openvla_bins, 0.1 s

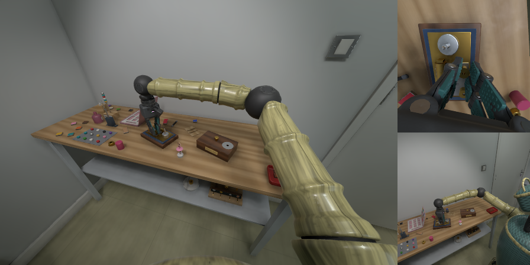R -234 -14 709, 0 82 57, -80 35 -49, 17. Head -2 35. Camera 467, 0 -82 -57

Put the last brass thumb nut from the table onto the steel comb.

128 129 129 128 128 128 25 128 128
